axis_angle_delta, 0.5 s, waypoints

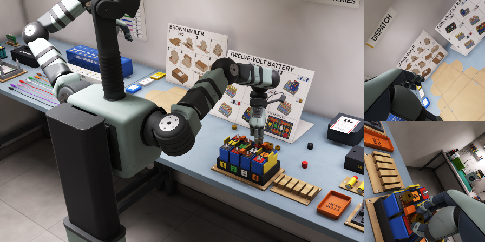R 496 -245 127, 0 0 -100, -91 -41 0, 14, tips 13 26 104, 20 52 106, 5 53 105, -8 36 47. L 435 360 400, 0 0 -100, -100 0 0, 81, tips 13 10 103, 18 -89 104, 3 -89 105, -11 -90 102. Base. Camera -822 -1018 1087, 66 57 -50, 63 -78 -6

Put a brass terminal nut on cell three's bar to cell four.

right position: -0.1 -0.2 -0.1; rotation: 0.01 0.00 -1.00 61.0; gripper: 0.0; thumb: 0.2 1.7 -0.6; index: -0.1 -0.8 -0.3; middle: 0.0 -0.7 -0.3; ring: 0.0 -0.1 0.1
left position: -0.1 0.0 0.0; rotation: 0.80 -0.61 -0.02 0.1
base: 0.0 0.0 0.0
